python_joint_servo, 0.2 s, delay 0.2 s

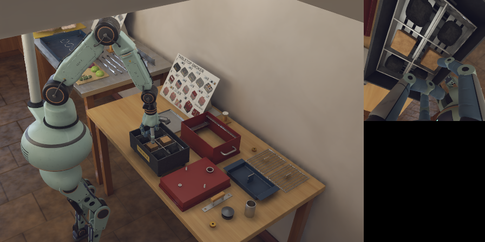R joints 35 32 121 8 22 137, 338 -246 145, 2 -2 -100, -100 -2 -2, 54, tips 0 28 102, 34 20 147, -32 19 147. Torso joints 311. Base. Camera -436 -1523 1301, 49 65 -58, 81 -59 2
arm.servo_j([0.610, 0.557, 2.111, 0.132, 0.377, 2.396])
arm.gripper.move(0.054)
arm.move_thumb(0.000, 0.028, 0.102)
arm.move_index(0.034, 0.020, 0.147)
arm.move_middle(-0.032, 0.019, 0.147)
torso.move(0.311)
base.move(0.000, 0.000, 0.000)

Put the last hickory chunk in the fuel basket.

arm.servo_j([0.538, 0.487, 2.216, 0.169, 0.367, 2.448])
